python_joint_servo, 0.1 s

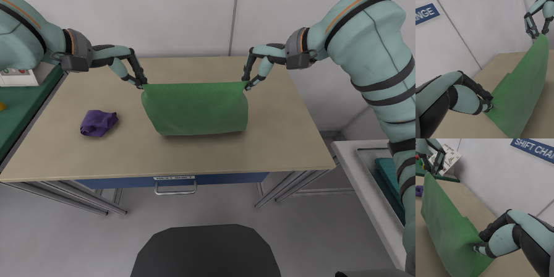R joints 58 54 -19 125 100 -98 76, 463 -114 376, 0 33 -94, 90 42 15, 0, tips 13 29 105, 18 40 105, 4 39 105. L joints 77 79 -50 125 101 -62 66, 464 132 379, -1 -33 -94, -89 43 -14, 0, tips 11 -38 104, 19 -44 106, 3 -36 103. Torso joints 238. Base. Head -3 49. Camera 138 -4 630, 55 -3 -83, -5 -100 1
right.servo_j([1.009, 0.943, -0.334, 2.174, 1.751, -1.716, 1.333])
right.gripper.move(0.000)
right.move_thumb(0.013, 0.029, 0.105)
right.move_index(0.018, 0.040, 0.105)
right.move_middle(0.004, 0.039, 0.105)
left.servo_j([1.344, 1.387, -0.867, 2.181, 1.766, -1.088, 1.149])
left.gripper.move(0.000)
left.move_thumb(0.011, -0.038, 0.104)
left.move_index(0.019, -0.044, 0.106)
left.move_middle(0.003, -0.036, 0.103)
torso.move(0.238)
base.move(0.000, 0.000, 0.000)
head.move(-0.051, 0.849)

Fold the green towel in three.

right.servo_j([0.960, 0.984, -0.396, 2.250, 1.829, -1.748, 1.393])
right.move_thumb(0.016, 0.057, 0.093)
right.move_index(0.015, 0.022, 0.096)
right.move_middle(0.004, 0.032, 0.100)
left.servo_j([1.318, 1.397, -0.922, 2.263, 1.810, -1.142, 1.184])
left.move_thumb(0.016, -0.061, 0.092)
left.move_index(0.016, -0.023, 0.096)
left.move_middle(0.004, -0.032, 0.101)
head.move(-0.052, 0.852)
